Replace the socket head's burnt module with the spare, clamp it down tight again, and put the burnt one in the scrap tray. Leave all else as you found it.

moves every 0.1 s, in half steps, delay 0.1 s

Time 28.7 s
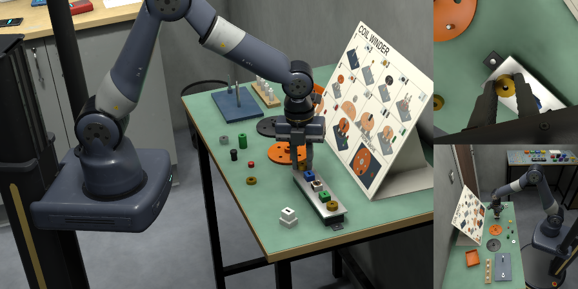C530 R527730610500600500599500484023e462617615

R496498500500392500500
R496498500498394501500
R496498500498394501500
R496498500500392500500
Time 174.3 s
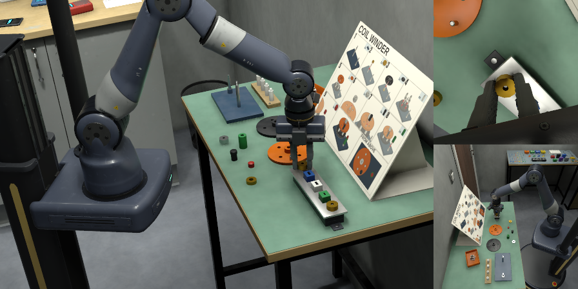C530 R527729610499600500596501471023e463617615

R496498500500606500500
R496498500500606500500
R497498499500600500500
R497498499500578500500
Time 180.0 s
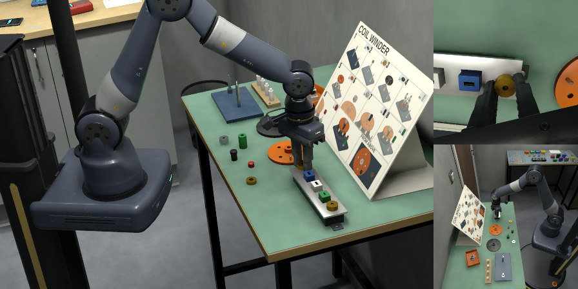C530 R527730610500600500440500580023e463617616

R493500499500606500500
R493500499500608500500
R493500499500610500500
R493500499500608500500
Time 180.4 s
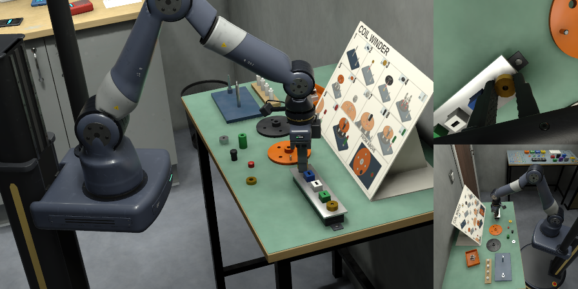C530 R527730610500600500524500597023e463617616

R494500501500608500500
R494500501500608500500
R494498501500608500500
R494498501500606500500
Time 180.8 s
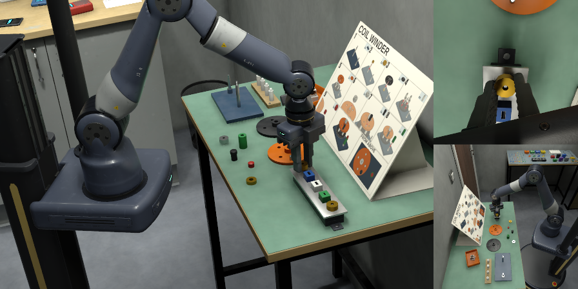C530 R527730610499600500581501558023e463617615

R495498503500608500500
R495498503499608498500
R495498503499606498500
R496498502502608499500
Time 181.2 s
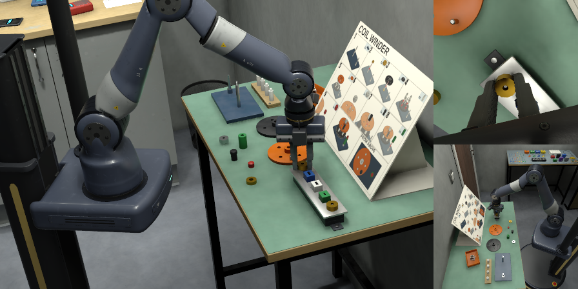C530 R527730610500600500596500473023e463617616

R496498502502606499500
R496498502502608499500
R496498502502602499500
R498498501499580498500
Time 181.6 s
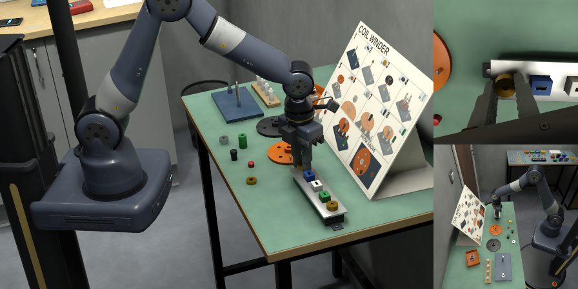C530 R526730610499600500548500412023e463617615

R498498501499552498510
R498498501501528497508
hold
R497498499500488500500
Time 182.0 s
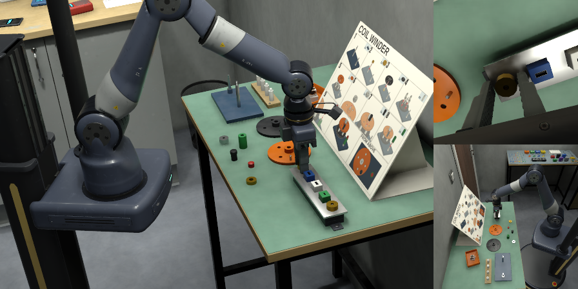C530 R526730610500600500517500401031e463617616

R497500499500466500500
R500500500500434500500
R499498498500406500500
R499498498500394500500
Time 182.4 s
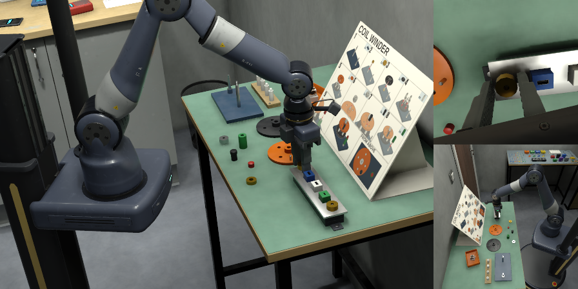C530 R526730610500600500550500413031e463617615

R497498499500394500500
R498500501498392501500
R498498501500392500500
R499498498500394500500
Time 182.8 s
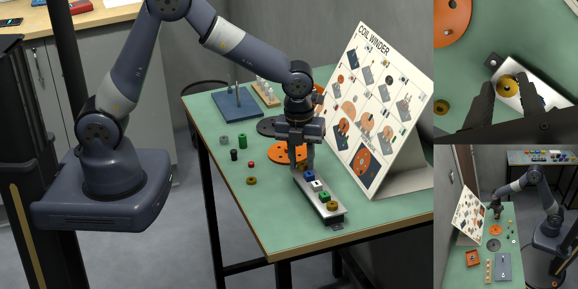C530 R526730610499600500597500475031e463617616

R499498498500394500500
R497500499500394500500
R497500499500392500500
R497498499500392500500
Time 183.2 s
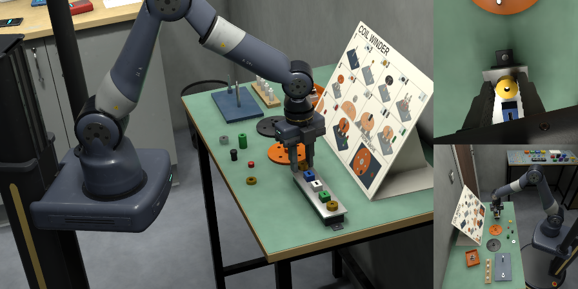C530 R526730610500600500586500551031e463617616

R500498500500392500500
R500498500500394500500
R497500499500392500500
R497500499500394500500
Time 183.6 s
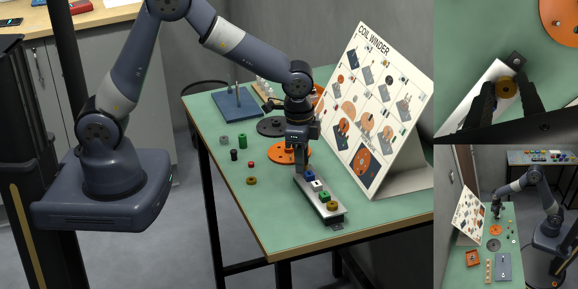C530 R526730610500600500523500597031e463617616

R499498498500392500500
R499498498500392500500
R497498499500392500500
R498500501499392498500
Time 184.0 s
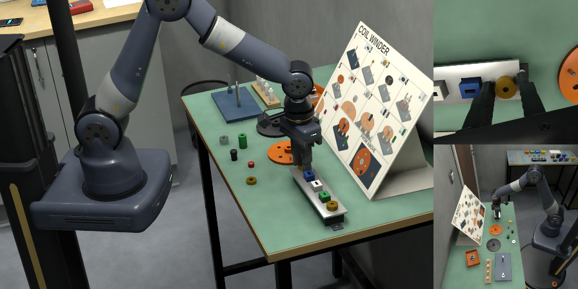C530 R526730610500600500455500589031e463617615

R498500501499392498500
R497498499498394501500
R499498498498394501500
R499498498500394500500
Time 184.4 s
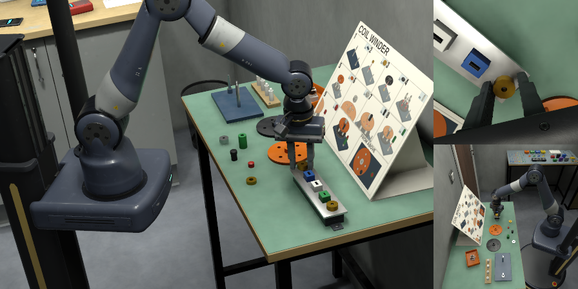C530 R526730610500600500404500530031e462617616

R497500499500394500500
R497498499500392500500
R498498501500396500500
R500498500500420500500
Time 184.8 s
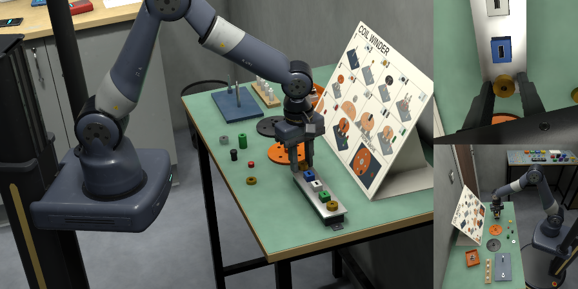C530 R526730610500600500417500444031e462617615

R499500498500450500469
R497500499500474500500
R497498499500490500500
hold
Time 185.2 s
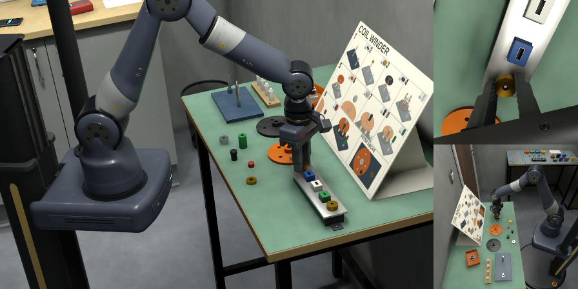C530 R526730610500600500440500420024e463617616

hold
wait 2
R497500499500516500500
R497500499500536500500
R497500499500566500500
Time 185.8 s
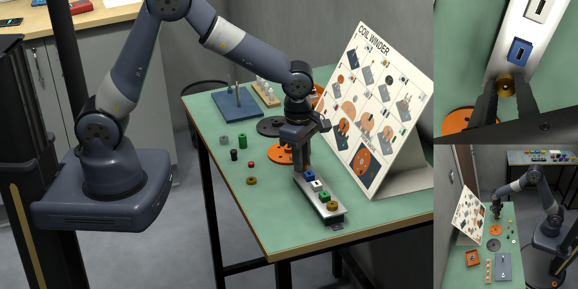C530 R526730610500600500437500422023e463617616

R497500499500594500500
R496500497500604500500
R496500497500608500500
R496500497500606500500
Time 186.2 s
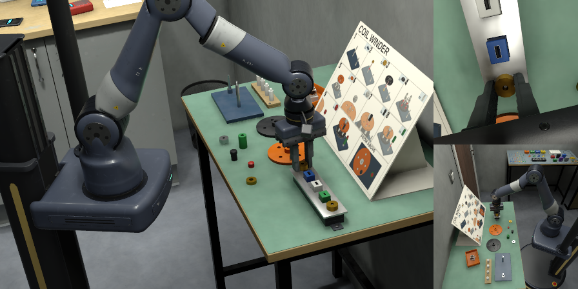C530 R527730610500600500407500463023e463617616

R496500497500610500500
R495500498499608498500
R495500498499606498500
R495500498500606500500
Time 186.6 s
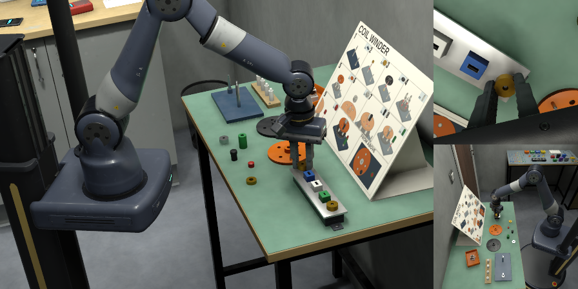C530 R527730610500600500409500542023e463617616

R495500498500608500500
R495500498500608500500
R493500499502608499500
R493500499502608499500
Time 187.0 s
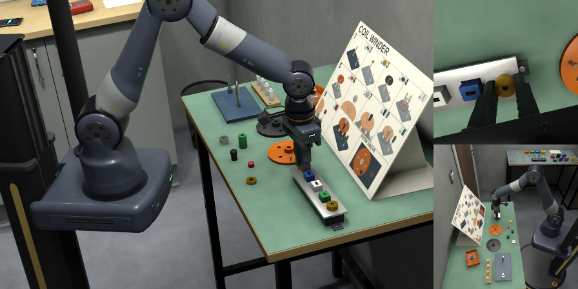C530 R527730610500600500475500597023e463617616

R493500499500610500500
R493500499500608500500
R494500501500606500500
R494500501500608500500
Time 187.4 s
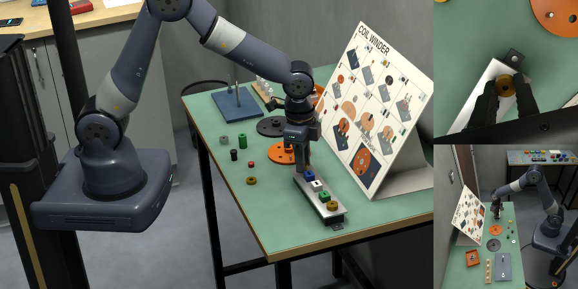C530 R527730610500600500543500590023e463617616

R494500501502608499500
R494500501502606499500
R494500501502608499500
R495498503502608499500
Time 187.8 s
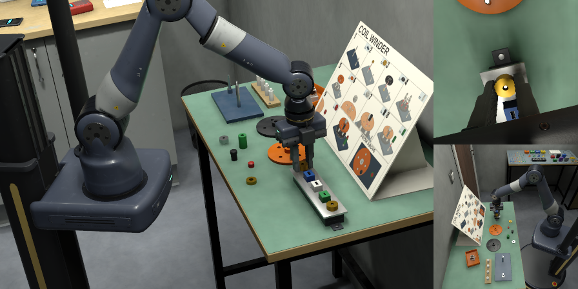C530 R527730610500600499597500523023e463617616

R495498503502608499500
R496498502502606499500
R496498502502606499500
R496498502502608499500
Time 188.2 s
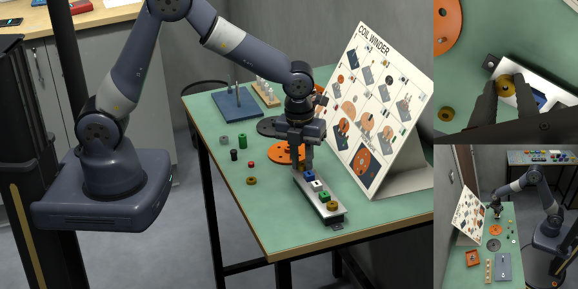C530 R527730610500600500589500454023e463617616

R496498502502604499500
R496498502501578497500
R498498501501550497510
R498498501500528500508
